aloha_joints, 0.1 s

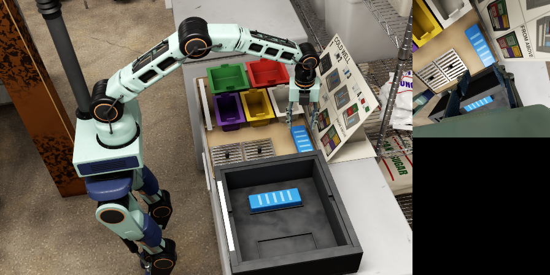R joints 5 51 5 65 -5 64 -76, 658 -32 167, 0 -1 -100, 97 -25 0, 65. Torso joints 431. Base. Camera 290 -1151 1316, 2 70 -72, 99 -12 -9
[0.093, 0.882, 0.088, 1.143, -0.086, 1.121, -1.320, 0.47, 0.431, 0.000, 0.000, 0.000]

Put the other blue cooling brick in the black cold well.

[0.061, 0.970, 0.126, 1.049, -0.127, 1.122, -1.440, 0.47, 0.431, 0.000, 0.000, 0.000]
